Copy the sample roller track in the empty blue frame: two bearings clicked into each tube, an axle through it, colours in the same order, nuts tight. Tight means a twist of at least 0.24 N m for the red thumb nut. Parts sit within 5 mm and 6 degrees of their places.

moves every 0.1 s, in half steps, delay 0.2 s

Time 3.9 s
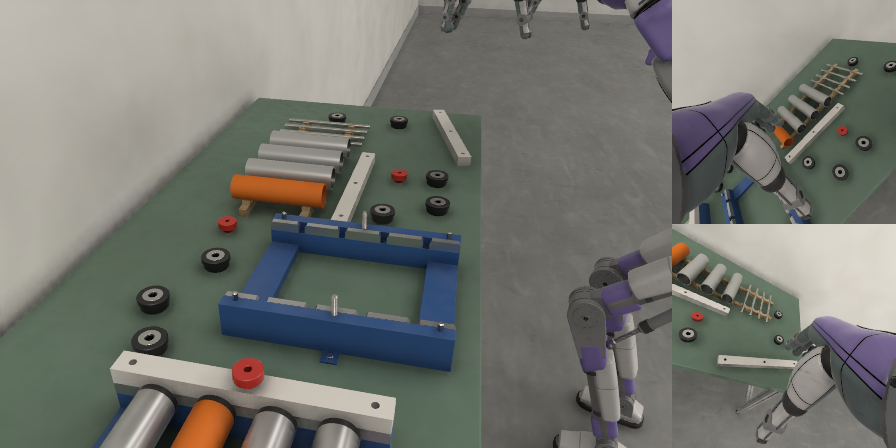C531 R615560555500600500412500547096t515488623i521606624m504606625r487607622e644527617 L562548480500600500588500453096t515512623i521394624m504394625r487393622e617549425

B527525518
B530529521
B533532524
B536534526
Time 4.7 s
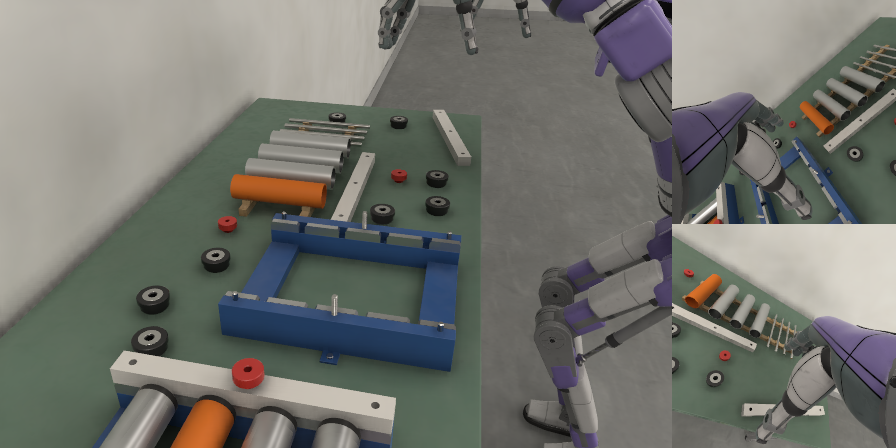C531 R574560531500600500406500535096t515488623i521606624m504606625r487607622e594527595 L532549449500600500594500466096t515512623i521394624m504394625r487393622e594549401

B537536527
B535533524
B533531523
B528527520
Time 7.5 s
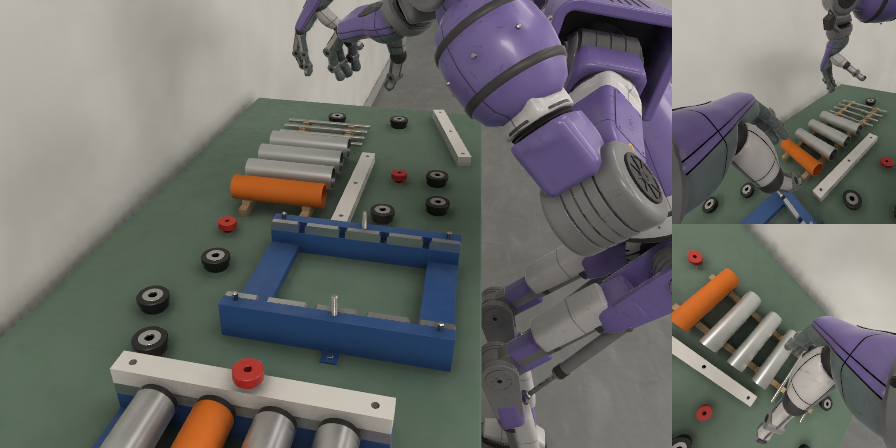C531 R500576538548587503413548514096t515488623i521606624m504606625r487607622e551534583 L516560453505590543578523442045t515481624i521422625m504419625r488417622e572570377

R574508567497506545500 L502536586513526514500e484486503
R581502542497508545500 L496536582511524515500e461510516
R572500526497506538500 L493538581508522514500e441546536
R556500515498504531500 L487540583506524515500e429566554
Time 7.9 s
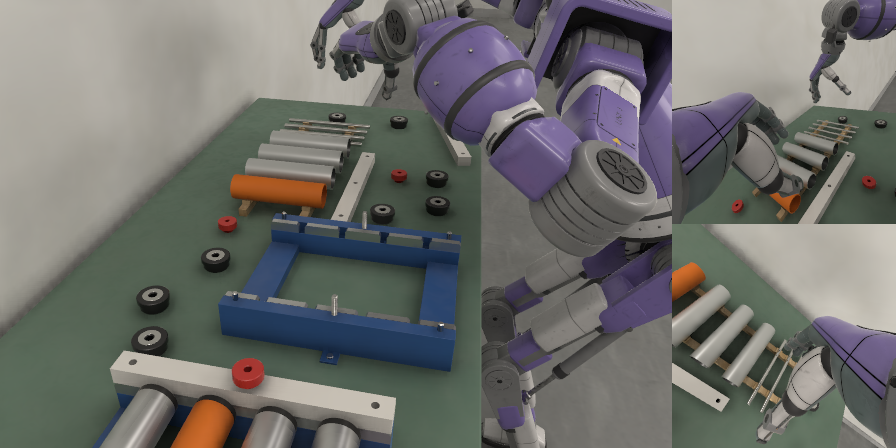C531 R510579556522597501404522518096t515488623i521606624m504606625r487607622e568540605 L517568473506586551563537431055t515488625i521418625m504418626r488417622e570570378

R543498510499504522500 L485540587503524516500e425568569
R526500506498502512500 L485542587498522516500
L482544586495522515500
L478544581493522514500
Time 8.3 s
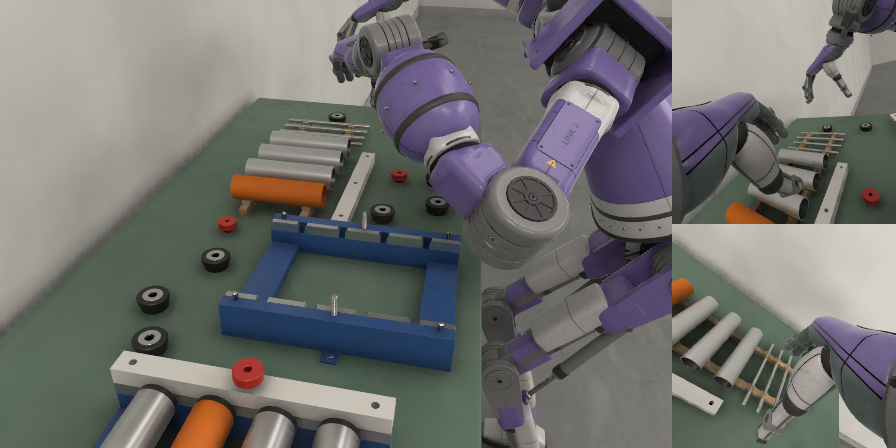C531 R521579559500600500402500521096t515488623i521606624m504606625r487607622e585543616 L515576492506585553545545423055t515488625i521418625m504418626r488417622e555583389

L474544578489522515500
L472544579487522516500
L470544578487522514500
L467546577484520513500
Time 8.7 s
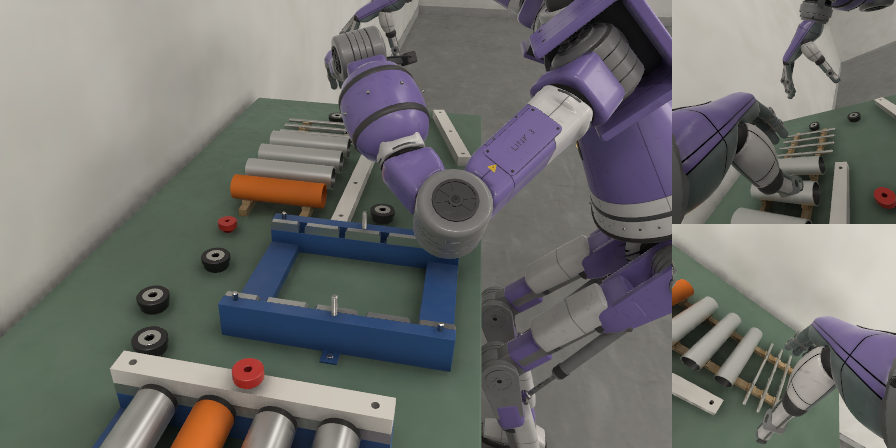C531 R521579559500600500402500521096t515488623i521606624m504606625r487607622e587543616 L509587512506589545523543412055t515488625i521418625m504418626r488417622e538593412

L465546578481520512500
L463546576479520511500
L459546574476520510500
L458548574473522509500
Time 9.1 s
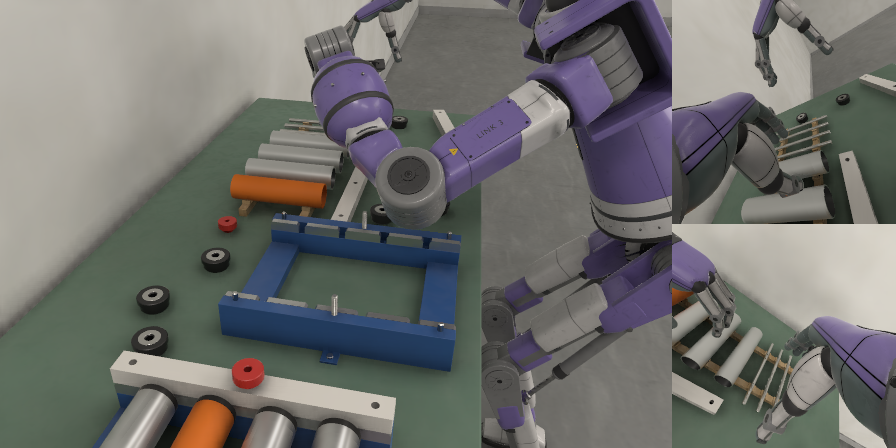C531 R521579559500600500402500521096t515488623i521606624m504606625r487607622e587543616 L503596527504594533506533406055t515488625i521418625m504418626r488417622e531593427

L459548572473520509500
L461544566475518508500e478452598
L462538555476516506500
L468530544480512504500
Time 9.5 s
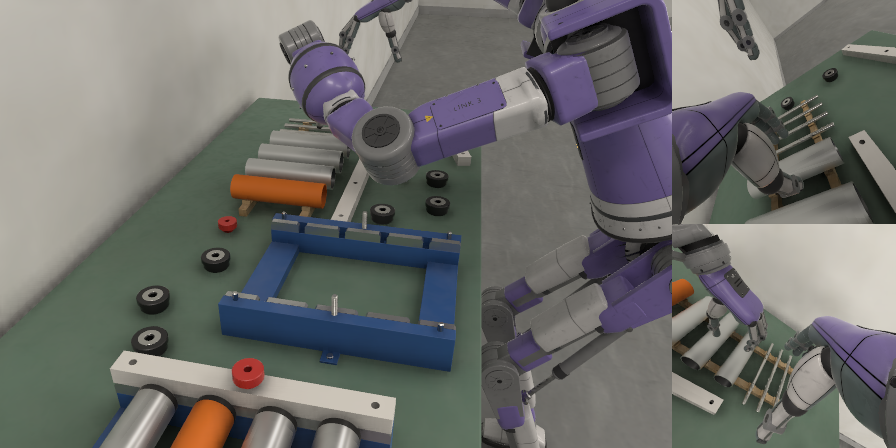C531 R521579559500600500402500521096t515488623i521606624m504606625r487607622e587543616 L493608544502599511487512402055t515488625i521418625m504418626r488417622e522584454

L477524533486508504500
L485512517493504503500
hold
hold
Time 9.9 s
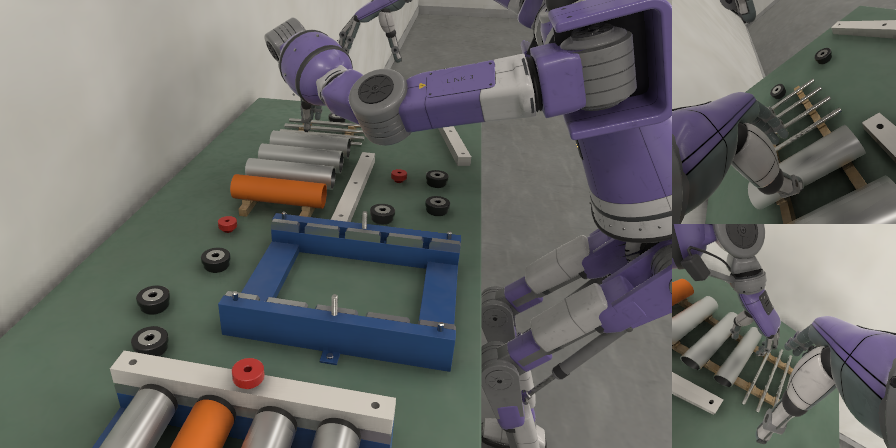C531 R521579559500600500402500521096t515488623i521606624m504606625r487607622e587543616 L488614551501600500479500402055t515488625i521418625m504418626r488417622e522578468

hold
L500512500
L500524500
L500534500
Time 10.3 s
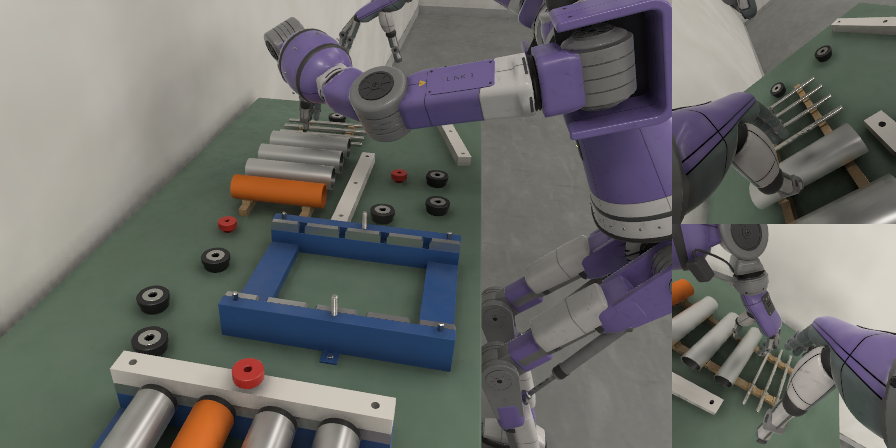C531 R521579559500600499402500521096t515488623i521606624m504606625r487607622e587543616 L488614551500600500480500402055t515488625i521418625m504418626r488417622e523577469

L500538500
L500538500
L500532500
L500526500
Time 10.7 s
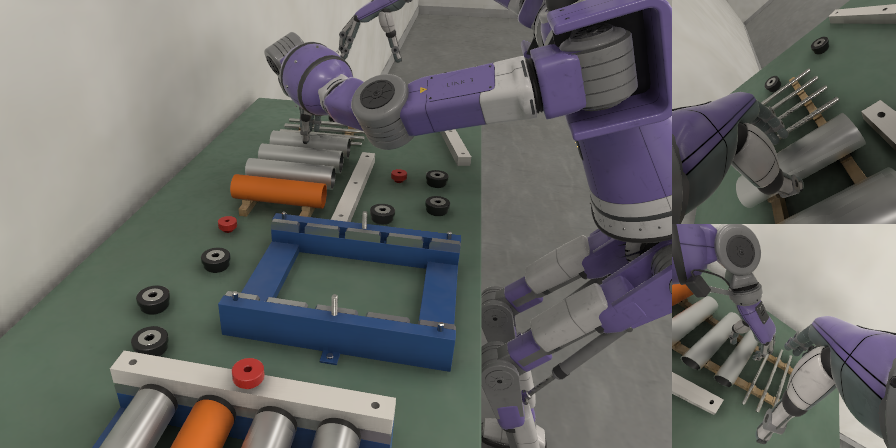C531 R521579559500600499402500521096t515488623i521606624m504606625r487607622e587543616 L488622551500600500480500402055t515488625i521418625m504418626r488417622e524580470

L500520500
L500512500
hold
hold
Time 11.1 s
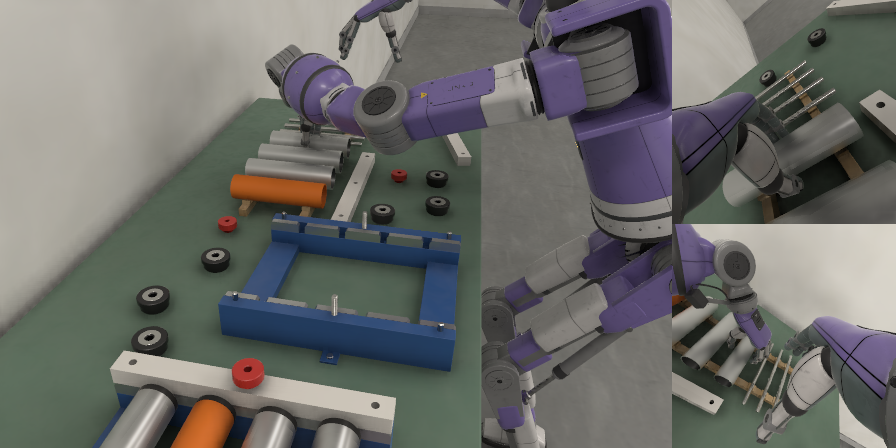C531 R521579559500600499402500521096t515488623i521606624m504606625r487607622e587543616 L488627551500600500480500402055t515488625i521418625m504418626r488417622e525583470

hold
Lt500495500i500505500m500506500r500505500
hold
Lt500495500i500505500m500506500r500505500
Lt500496500i500505500m500506500r500505500
Lt500501500i500505500m500501500r500505500
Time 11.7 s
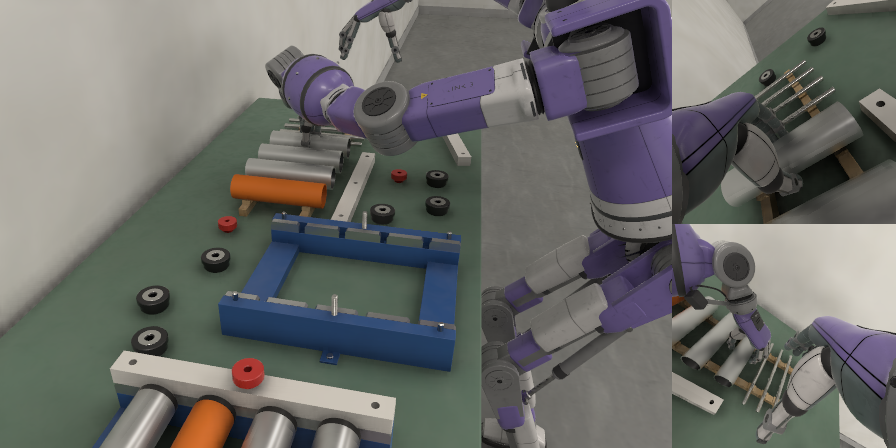C531 R521579559500600499402500521096t515488623i521606624m504606625r487607622e587543616 L488627551500600500480500402046t515484625i521422625m504423626r488422622e525583470

Lt500499500i500501500m500501499r500506500
Lt501490498i500503499m500503498r500501500
Lt502480496i500508498m500506498r500502499
Lt502475494i500511498m500507498r500503499
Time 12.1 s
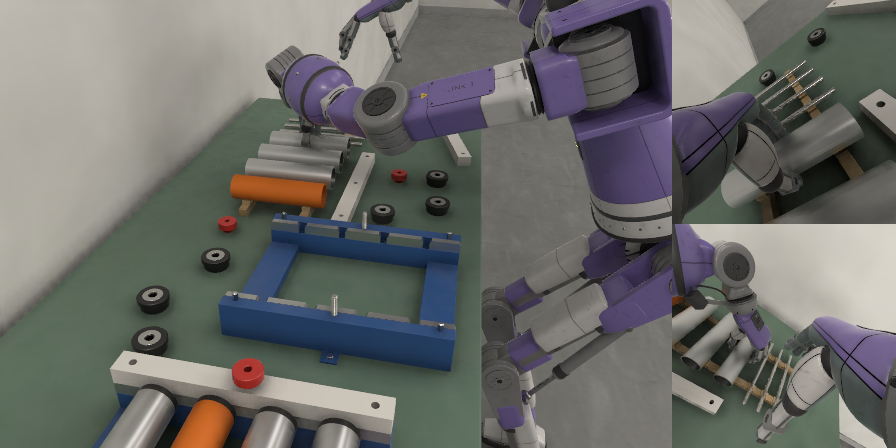C531 R521579559500600499402500521096t515488623i521606624m504606625r487607622e587543616 L488627551500600500480500402045t515485625i521425626m504424626r488426622e525583470

Li500512498m500508498
Li499513498m500509498
hold
hold
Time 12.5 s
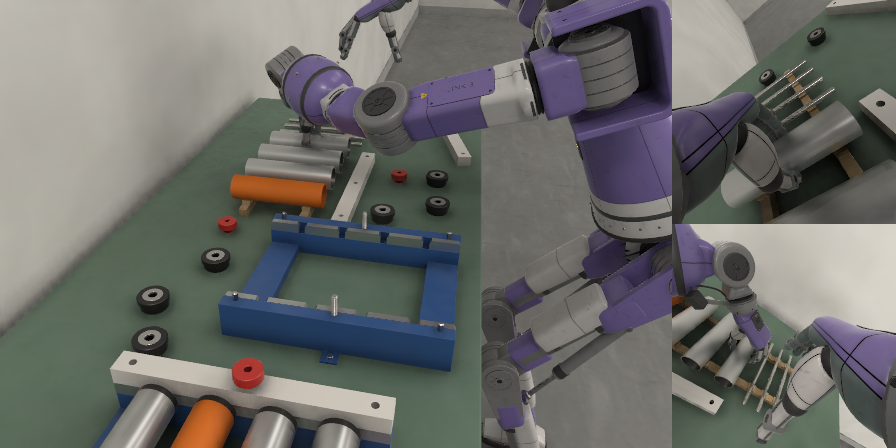C531 R521579559500600499402500521096t515488623i521606624m504606625r487607622e587543616 L488627551500600500479500402042t515482624i521425625m504425625r487425622e525583470

hold
L498484501
L498466501
L500446500
L502434499t499477495
L500428500e488462497
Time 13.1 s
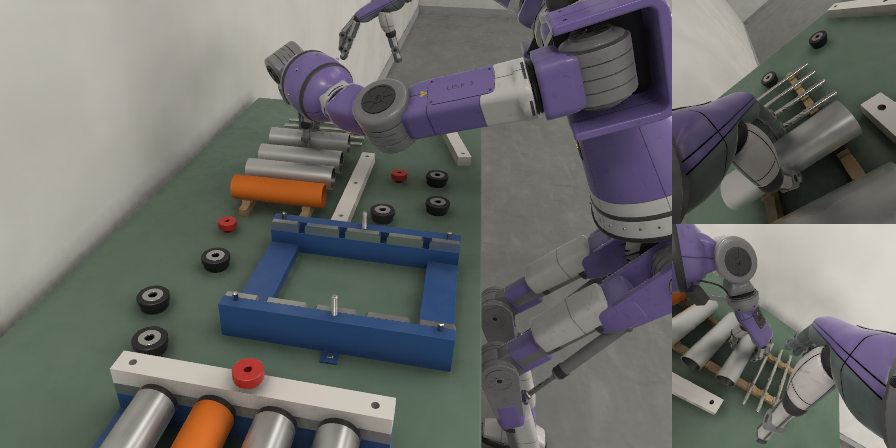C531 R521579559500600499402500521096t515488623i521606624m504606625r487607622e587543616 L488622551500600500480500402042t516482624i520425625m504425625r487426622e524580470

L500426500e488460498
L500436500e494466500
L501450502e497474503
L500470500e498484501
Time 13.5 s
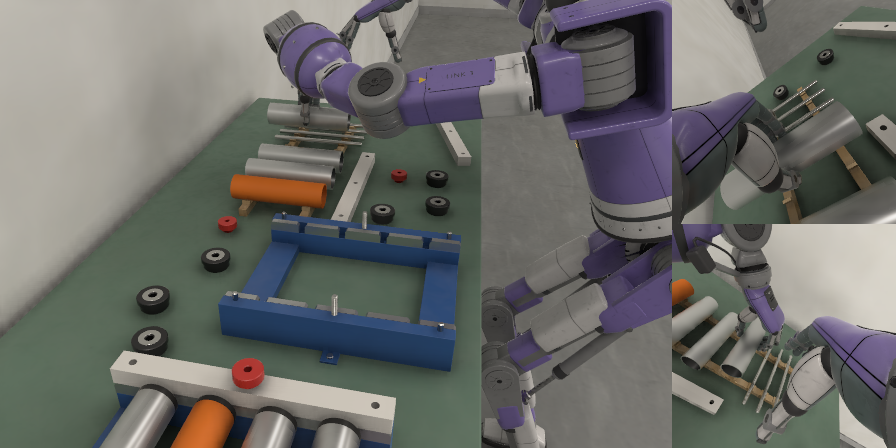C531 R521579559500600499402500521096t515488623i521606624m504606625r487607622e587543616 L488607551500600500480500402042t515482624i520425625m504425625r487426622e522573469

hold
hold
hold
hold
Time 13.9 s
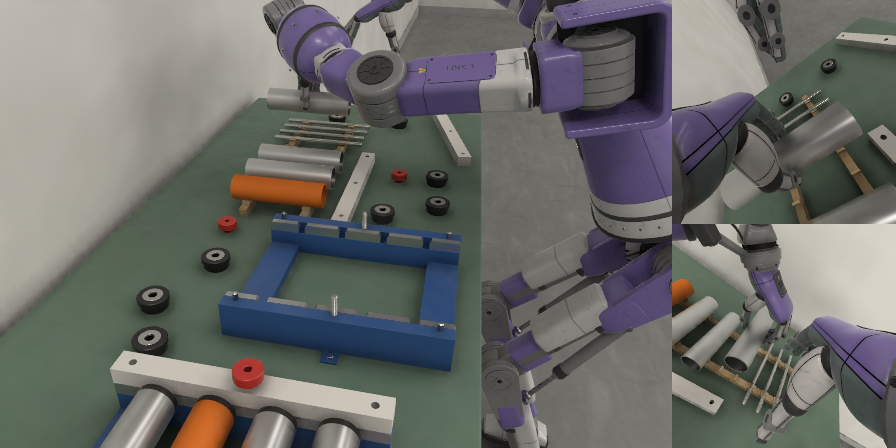C531 R521579559500600499402500521096t515488623i521606624m504606625r487607622e587544616 L488602551500600500480500402042t515482624i520425625m504425625r487426622e521571470

B500503500
B500506500
B501510500
B501513500
Lt499477494m501508498 B501516500
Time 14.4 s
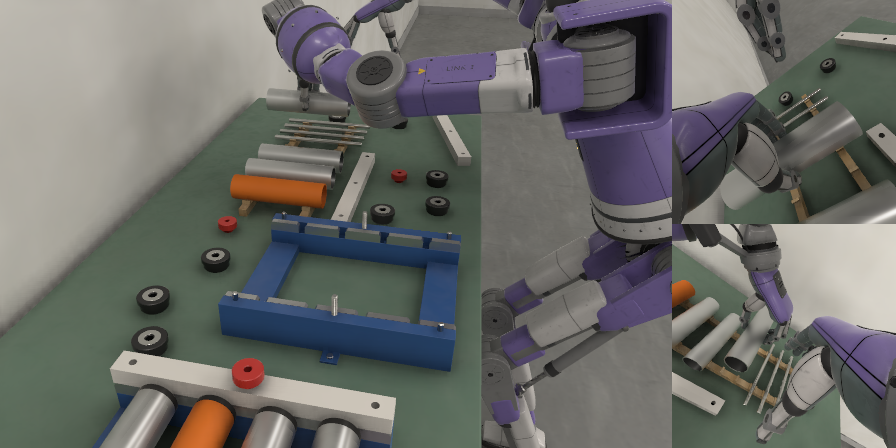C531 R521579557500600499402500521096t515488623i521606624m504606625r487607622e586544614 L487602548500600500480500402042t515482624i520425625m504425625r487426622e521571467

B502519500
B502522500
B502525500
B502527500
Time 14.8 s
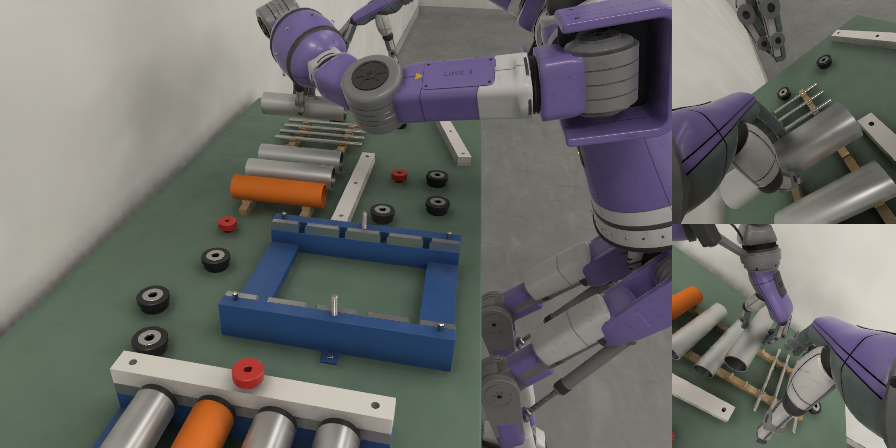C531 R519579550500600499402500521096t515488623i521606624m504606625r487607622e585544609 L485602542500600500480500402042t515482624i520426625m504425625r487425622e519571462

B503529500
B503531501
B503533501
B503534500
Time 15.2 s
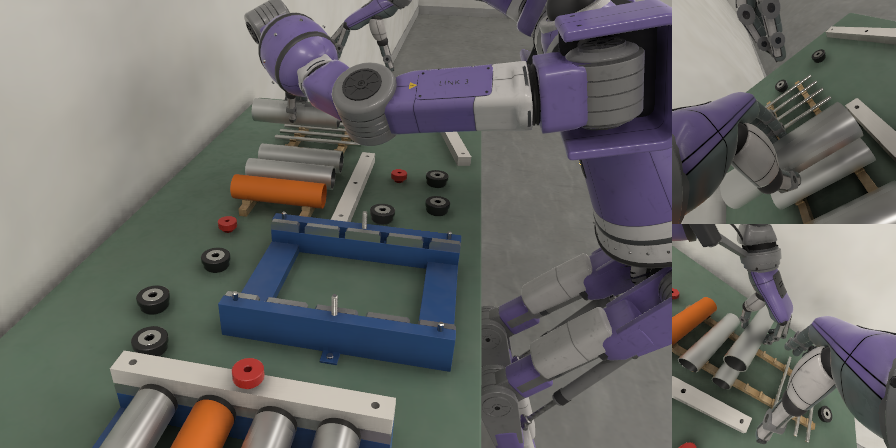C531 R514579537500600499402500521096t515488623i521606624m504606625r487607622e580544594 L481602528500600500480500402042t514482624i520426625m504425625r487425622e514571447

B503536500
B503538500
B503537500
B503538500
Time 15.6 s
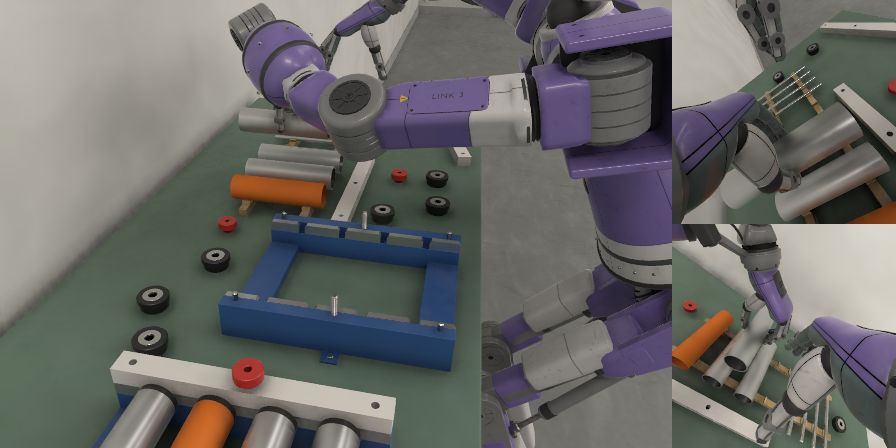C531 R510579523500600499402500521096t515488623i521606624m504606625r487607622e577544583 L477602515500600500480500402042t514482624i520426625m504425625r487425622e511571436

B503539500
B503539500
B504538501
B504537501
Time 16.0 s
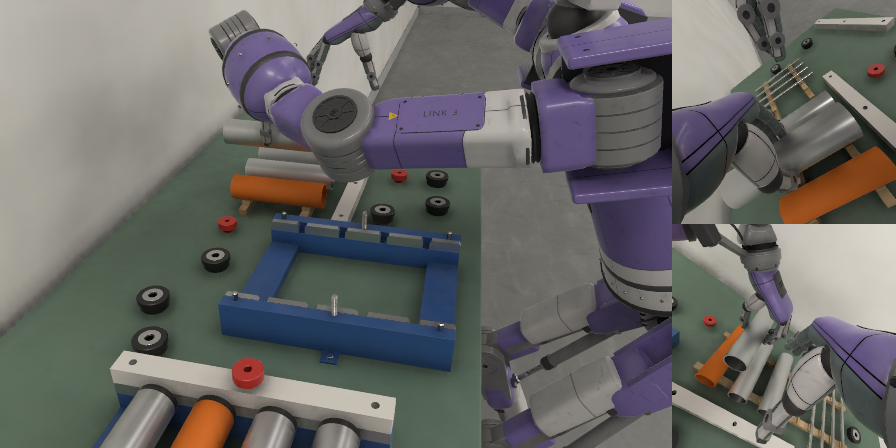C531 R505579505500600499402500521096t515488623i521606624m504606625r487607622e571544562 L472602496500600500480500402042t514482624i520426625m504425625r487425622e505571416

B503537500
B503536500
L502498499 B503535500
B503533500
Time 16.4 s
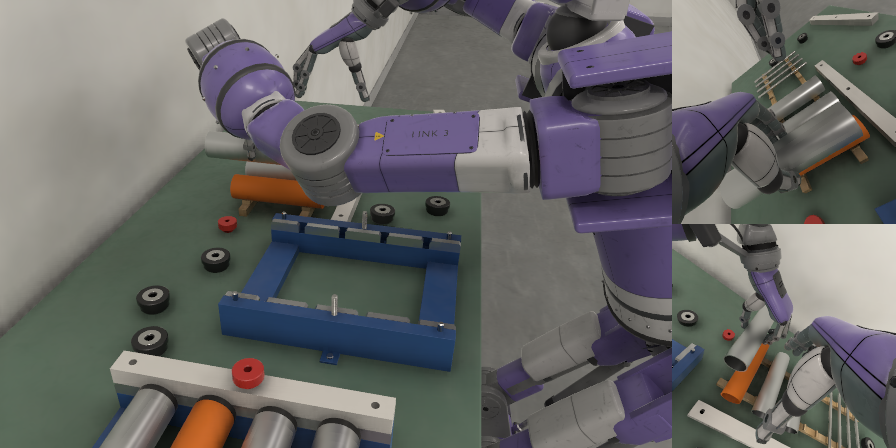C531 R501579491500600499402500521096t515488623i521606624m504606625r487607622e567544550 L467602483500600500480500402042t514482624i520426625m504425625r487425622e502571404

B502530500
B502528500
B502527500
B502525500
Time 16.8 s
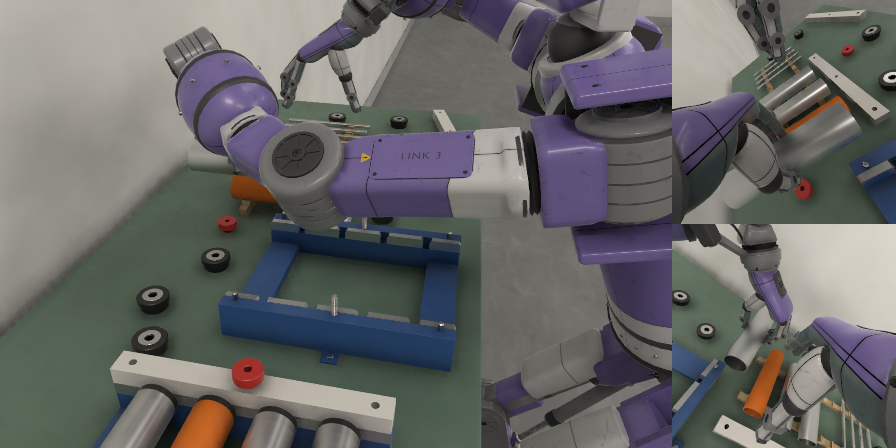C531 R497579477500600499402500521096t515488623i521606624m504606625r487607622e563543536 L463602469500600500480500402042t514482624i520426625m504425625r487425622e497571390

B502521501
B502518501
B501515500
B501512500
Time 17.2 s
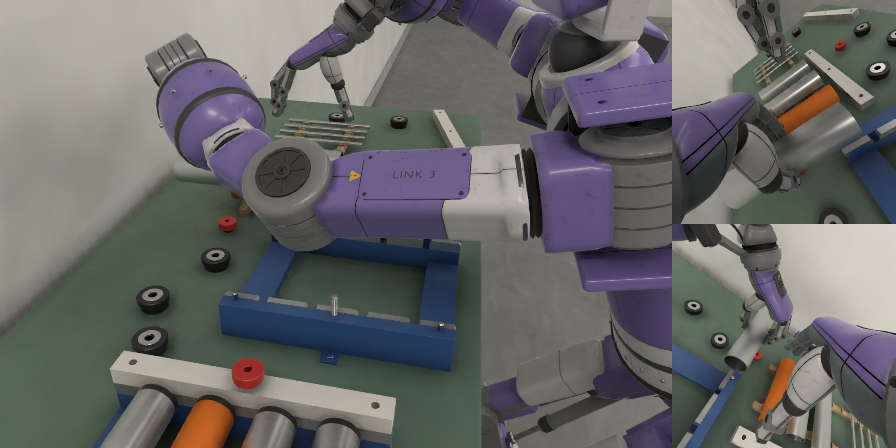C531 R493579466500600499402500520096t515488623i521606624m504606625r487607622e559543524 L460602458500600500480500402042t514482624i520426625m504425625r487425622e494571377

B501509500
B501506500
hold
hold
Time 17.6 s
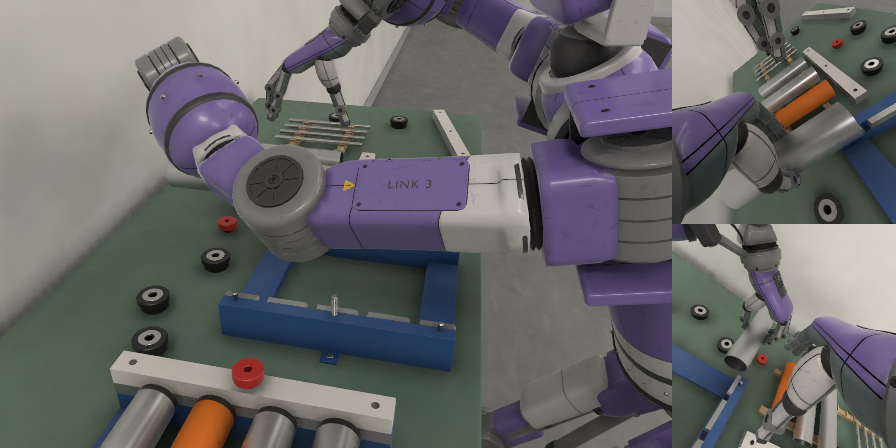C531 R492579462500600500402500521096t515488623i521606624m504606625r487607622e558543521 L459602454500600500480500402042t514482624i520426625m504425625r487425622e493571374

hold
hold
Ri501500500r500495501
Rm501500500r500472499
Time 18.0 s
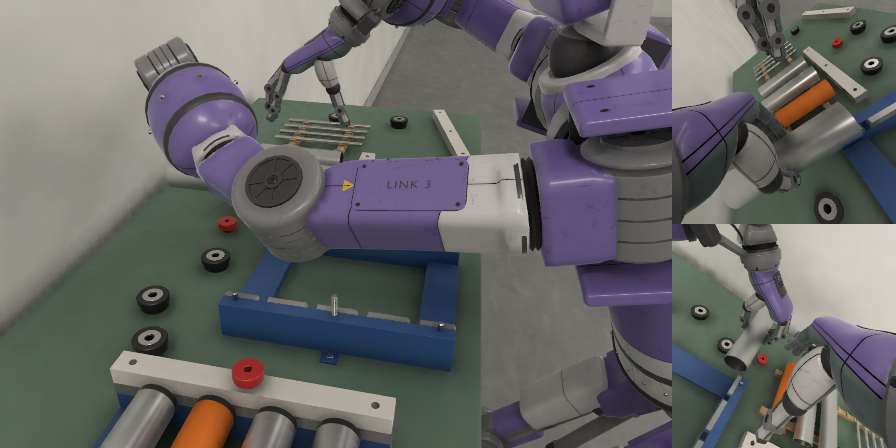C531 R492579462500600499402500521096t515488623i521606624m504606625r487607622e558544520 L459602454500600500480500402042t514482624i520426625m504425625r487425622e493571373

Ri502500500m502500500r501440477
Rr502442452
Rr505468448
Rr502494472
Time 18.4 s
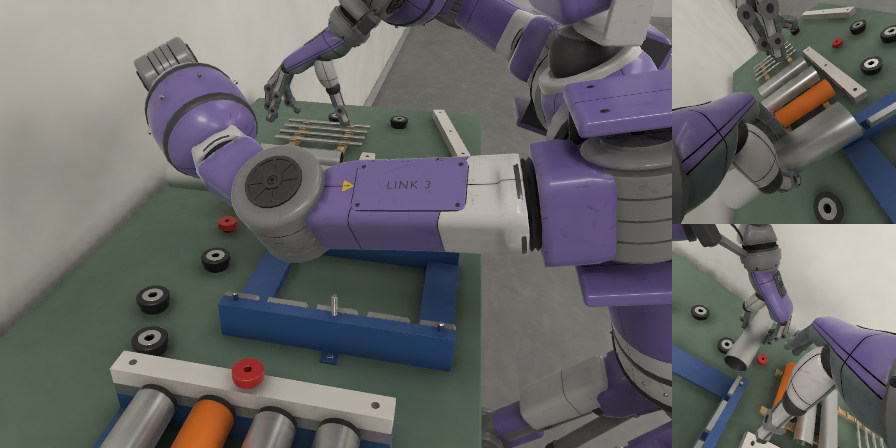C531 R492579462500600499402500521096t515488623i523605624m505606625r485557610e558544520 L459602454500600500480500402042t514482624i520426625m504425625r487425622e493571373

Rr500499491
Rr500500496
R499498498500506500500t500504501i500493501m500496500 L501494491
R496496495501520502500t500510501i500487501m500490500 L500484470
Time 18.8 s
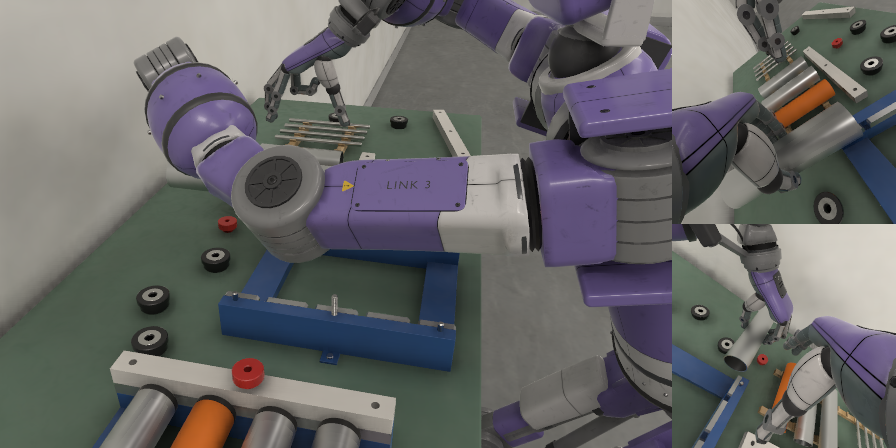C531 R492579462500600499402500521096t515488623i523606624m506606625r490540568e558544520 L459602454500600500480500402042t514482624i520426625m504425625r487425622e493571373

R494492492502534504500t500511501i501486501m500488500 L501472445
R493490488502548506500t500512500i501489500m500488500 L502464423
R490488487502556506500t500512500i500490500m500488500 L503462410
R488488488500558506500t500506500i500496500m500490500e445454452 L503466399
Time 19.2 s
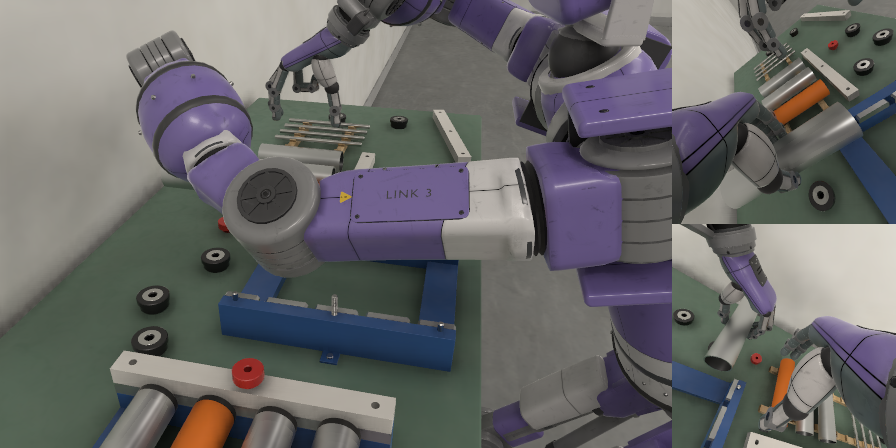C531 R491578461498600500408499538080t515498624i524591626m506595625r490540566e553542518 L459597446500600500480500402042t514482624i520426625m504425625r487425622e491571367

R488490488500558504500t500506500i500497500m500495500e457436449 L502474397
R490492487500560504500t500503500m501500500e463428442 L503482394
R488494488500560504500t500511500i500494500m500497500r500500498e465434439 L503492394499502498500
R486496488499560507500t500501500i500500499m500499500r500500501e468446440 L502502393
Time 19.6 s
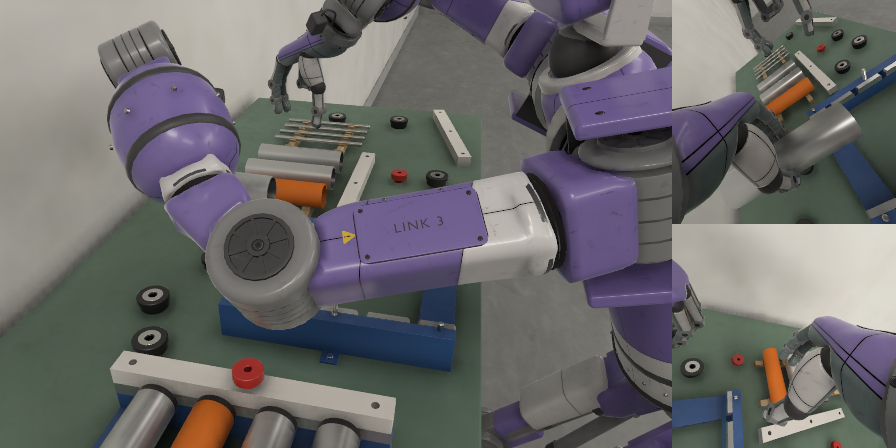C531 R488576458495600501437496578061t515509624i524584626m506585625r490540566e540529505 L460590421499600500480500402042t514482624i520426625m504425625r487425622e491573344

R489498489498558505500t500499500i500501500r500500501e473454442 L502508402
R489500489498558505500i500502500r500500501e471466443 L503514414
R486500488498560505500e473470442 L502516428
R485504491495560504500e476480447 L501516445
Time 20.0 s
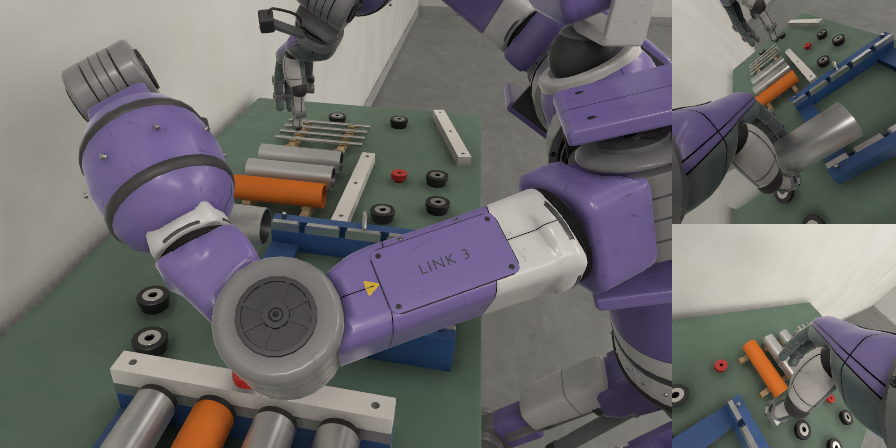C531 R486575456492600503478495598058t515511624i524584625m506584625r490540566e533519492 L460592399500600500480500402042t514482624i520426625m504425625r487425622e496575327

R485506491493560505500e475494456 L501512461
R487508490495558504500e479492455 L501504482
R487508490495558504500e480494457
R485508489493558505500e479504465
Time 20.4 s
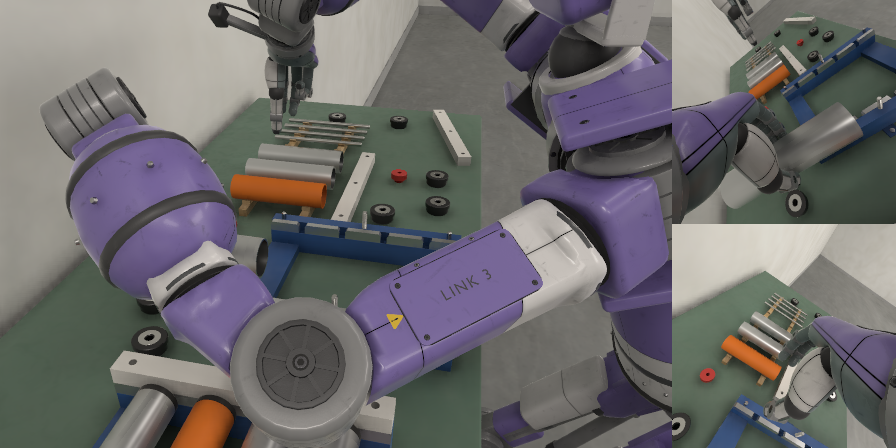C531 R482577454490599504524499597059t515510624i524583625m506584625r490540566e528516482 L461595391500600500479500402042t514482624i520426625m504425625r487425622e499577321

R484512492493558503500 L500500500
R484516492493558503500
R485516491493558503500 Lt500477495i501512497r501504499
R485516491493558503500
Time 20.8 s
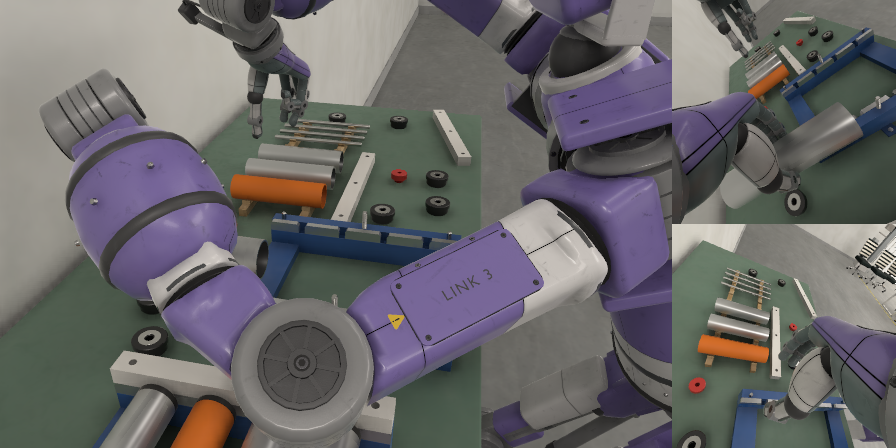C531 R479579451489599503563504577059t515510624i524583625m506584625r490540566e523518475 L461595391500600500479500402042t514482624i520426625m504425625r487425622e499577321

R484518492494558502500
R484520492494558502500 Lm500507499
R484522492493558503500
R482524493493558503500
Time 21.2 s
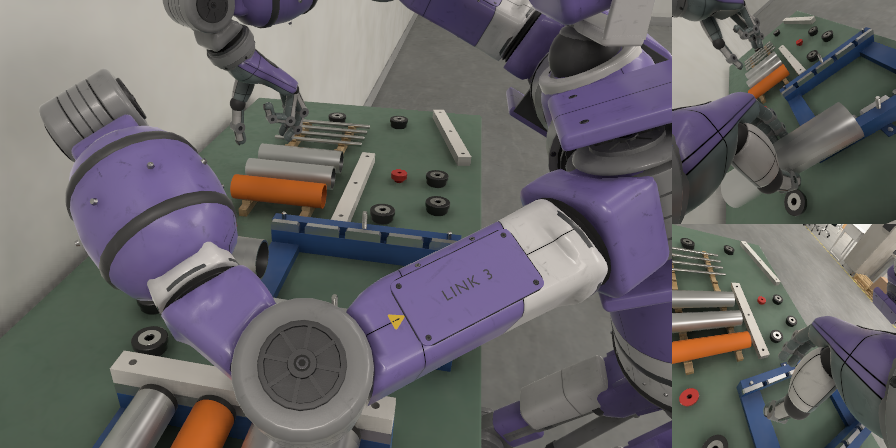C531 R475583449489599504591508541059t515510624i524583625m506584625r490540566e519525472 L461595391500600500479500402042t514483624i522426625m504426625r488425621e499577321

R482524493492558501500e490524498
R484526492492556501500
R482528493492558501500
R482528494492558501500
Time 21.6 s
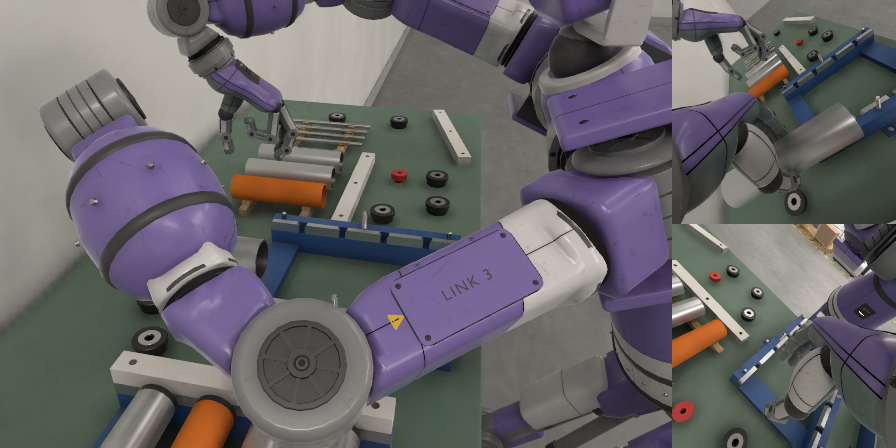C531 R472587448490599503599510503059t515510624i524583625m506584625r490540566e517529472 L461595391500600500479500402042t514483624i522426625m504426626r488425621e499577321

R482530494494558500500
R482532494494558500500
R482532493493556499500
R480534493493558499500
